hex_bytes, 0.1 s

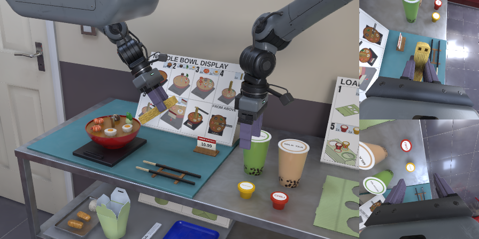R 192 480 970, 0 100 0, -46 0 -89, 73. L -45 499 1240, 54 79 -30, -47 -1 -88, 24. Base. Camera 1556, 0 40 91, 100 -1 0

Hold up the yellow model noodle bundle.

6FB7BD820800800800A657E182271F7F2966800FFF800800800
